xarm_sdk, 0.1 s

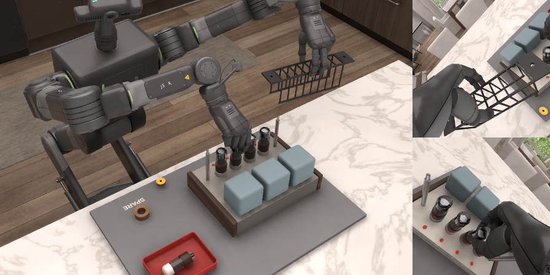R 538 79 141, 0 1 -100, 100 6 0, 11, tips 15 29 124, 16 65 125, 7 45 63, -10 43 56, -22 41 51. L 531 345 275, 0 0 -100, -95 30 0, 48, tips 17 -15 124, 24 -78 126, 7 -78 125, -10 -43 56, -22 -42 51. Base. Camera 1252 -613 1076, -57 47 -67, 64 77 -1
right.set_servo_cartesian([537.9, 78.7, 140.9, 179.8, -0.3, 93.4])
right.set_gripper_position(98)
right.move_thumb(14.9, 28.9, 124.0)
right.move_index(15.6, 65.1, 125.4)
right.move_middle(6.8, 44.7, 62.8)
right.move_ring(-10.0, 43.4, 55.7)
right.move_little(-21.8, 41.5, 51.0)
left.set_servo_cartesian([530.8, 345.2, 275.4, 179.9, -0.1, -107.7])
left.set_gripper_position(426)
left.move_thumb(16.6, -14.9, 124.3)
left.move_index(23.6, -78.2, 125.6)
left.move_middle(6.6, -77.9, 125.2)
left.move_ring(-9.8, -43.0, 55.8)
left.move_little(-22.0, -41.6, 50.6)
base.move(0.0, 0.0, 0.0)

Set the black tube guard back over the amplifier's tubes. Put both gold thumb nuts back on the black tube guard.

right.set_servo_cartesian([538.6, 77.9, 141.5, 180.1, -0.1, 93.4])
right.set_gripper_position(0)
right.move_thumb(20.1, 68.1, 104.4)
right.move_index(22.6, 25.9, 104.5)
right.move_middle(6.8, 44.7, 62.7)
right.move_ring(-10.3, 42.8, 55.9)
right.move_little(-21.1, 40.6, 51.8)
left.set_servo_cartesian([531.3, 344.7, 277.0, 179.9, -0.1, -107.7])
left.set_gripper_position(294)
left.move_thumb(19.1, -45.0, 117.2)
left.move_index(22.8, -62.4, 122.3)
left.move_middle(5.5, -64.0, 121.5)
left.move_ring(-9.9, -42.3, 56.2)
left.move_little(-21.4, -41.8, 51.3)
base.move(-0.1, 0.0, 0.0)
